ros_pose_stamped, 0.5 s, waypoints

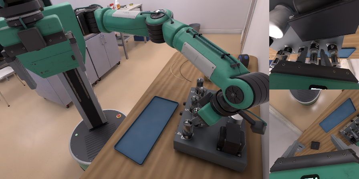R 576 57 353, 0 0 -100, 0 100 0, 110. L 693 398 91, -49 -12 -86, 22 -98 1, 42. Camera 942 134 506, -77 22 -60, 39 90 -18
right_pose: {position: {x: 0.5758, y: 0.0568, z: 0.3527}, orientation: {x: 0.000, y: -1.000, z: 0.001, w: 0.001}}
right_gripper: {position: 0.1100}
left_pose: {position: {x: 0.6934, y: 0.3981, z: 0.0913}, orientation: {x: 0.959, y: 0.103, z: -0.261, w: 0.032}}
left_gripper: {position: 0.0416}

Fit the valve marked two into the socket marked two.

right_pose: {position: {x: 0.5752, y: 0.0566, z: 0.3529}, orientation: {x: -0.001, y: -1.000, z: 0.000, w: 0.001}}
left_pose: {position: {x: 0.6836, y: 0.3822, z: 0.1885}, orientation: {x: 0.971, y: 0.104, z: -0.212, w: 0.028}}
